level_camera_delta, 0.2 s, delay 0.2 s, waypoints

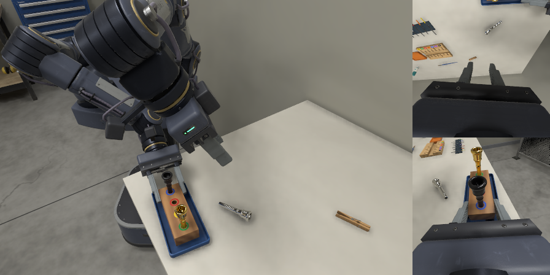R -116 510 421, 34 47 -82, -93 0 -38, 56. L 8 274 318, 48 87 14, -25 -2 97, 38. Camera 544, -3 62 79, 100 5 0

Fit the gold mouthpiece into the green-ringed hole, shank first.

R500505501500500499508 L500500500500500500500
